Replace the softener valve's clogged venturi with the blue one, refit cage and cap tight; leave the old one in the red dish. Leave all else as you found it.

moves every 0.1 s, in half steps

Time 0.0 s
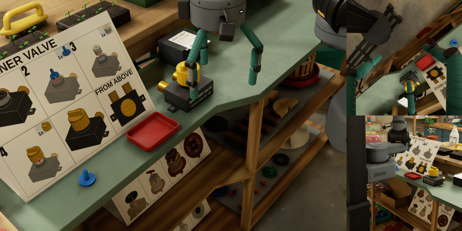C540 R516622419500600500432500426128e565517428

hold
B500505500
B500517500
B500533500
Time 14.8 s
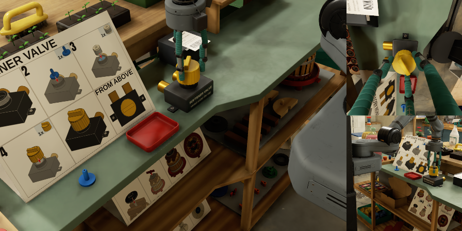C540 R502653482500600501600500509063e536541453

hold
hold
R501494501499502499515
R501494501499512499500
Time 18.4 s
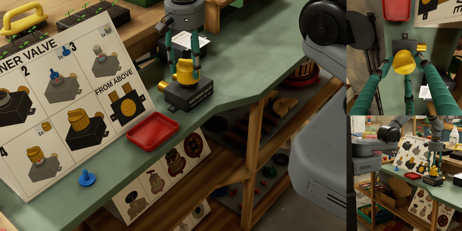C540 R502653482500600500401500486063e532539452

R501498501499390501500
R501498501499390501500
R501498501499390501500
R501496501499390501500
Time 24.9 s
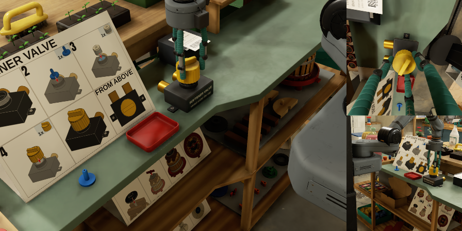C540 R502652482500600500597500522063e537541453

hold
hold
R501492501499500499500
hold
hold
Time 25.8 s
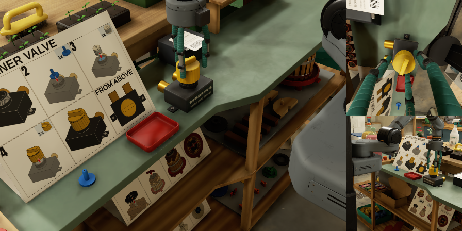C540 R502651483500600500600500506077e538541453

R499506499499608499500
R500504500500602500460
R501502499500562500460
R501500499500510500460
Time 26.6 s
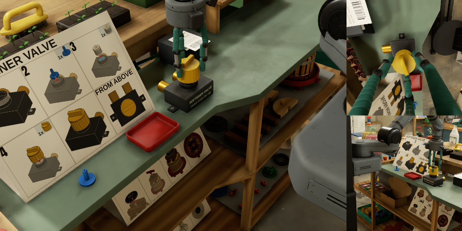C540 R502652482500600500599500488063e537541453

R501500501501496499490
hold
hold
hold
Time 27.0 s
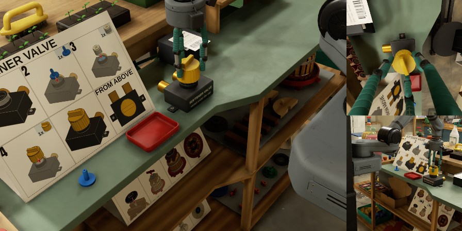C540 R502652482500600500599500489063e537541453

R501480501
R501462501
R500454500
R500454500
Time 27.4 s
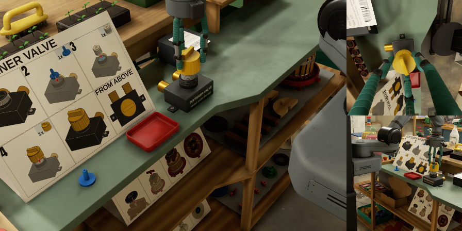C540 R502644483500600500599500489063e539537451

R508448509500504500500
R519446520500508500500
R541486541497516500500
R556536557497524500500
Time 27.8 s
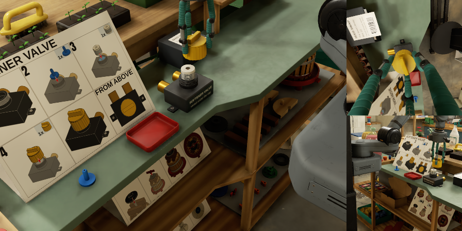C540 R507636487500600500598500482063e544534452

R561562564500526500500
R560564564501526499500
R561564561503528500500
R561566561501528501500
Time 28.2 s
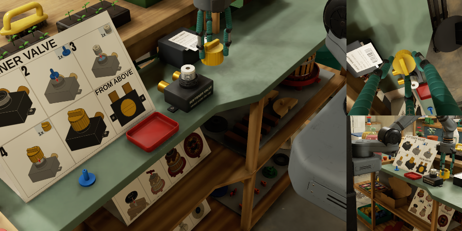C540 R522652502500600499592500460063e548542463

R556568560501526501500
R551570554503524500500
R534564536503516500500
R517552517
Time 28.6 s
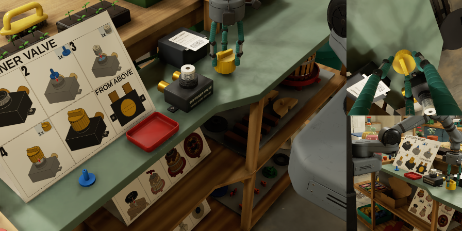C540 R531667512500600499585500447063e553553474

R506536506
R500524500
hold
hold
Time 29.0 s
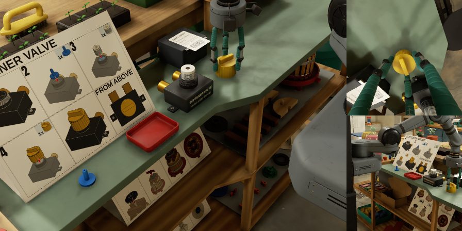C540 R532670512500600500585500448063e552556475

R499508499500500500517
hold
hold
hold
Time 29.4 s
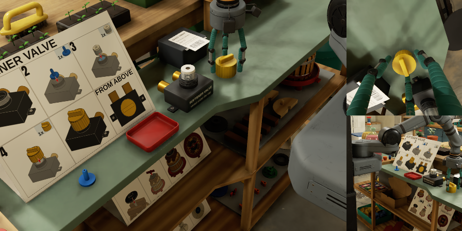C540 R532671512500600500585500448080e552556475

hold
hold
R500496500
R500470500500498500500
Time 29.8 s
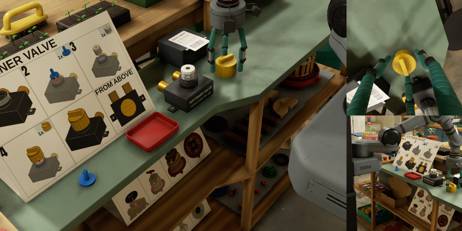C540 R531671512500600500585500448080e552556475

R499442499499496499500
R492418491499486499500
R482410481500476500482
R460426458500472500500
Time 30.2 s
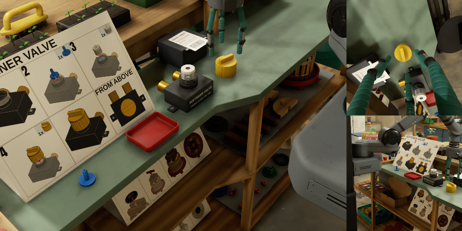C540 R529652509499600501591501459076e554546469

R439450439499472499500
R426466427499472499500e466476452
R424474423499472499500
R429478422499472499500
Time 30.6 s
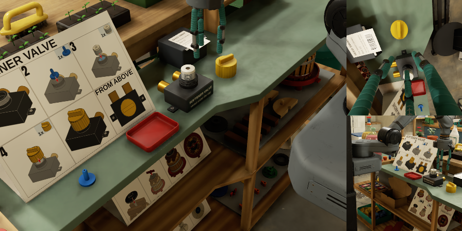C540 R513645494500600501598500479062e547539459

R430482426499474501500
R442498442499484501500
R463512461
R482514481
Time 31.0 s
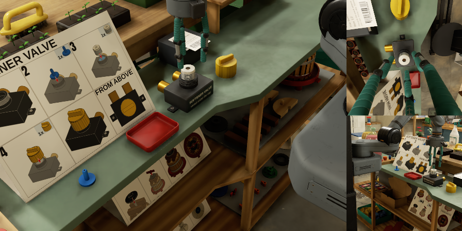C540 R502645482500600500599500489062e540537452

hold
hold
hold
hold
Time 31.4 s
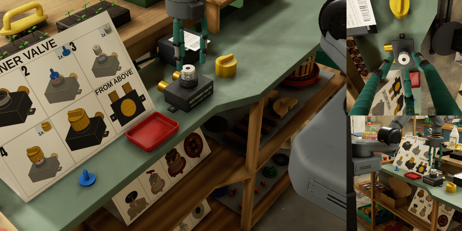C540 R502646482500600500599500488062e539538451

R499520501
R499538499
R499544499
R500536500
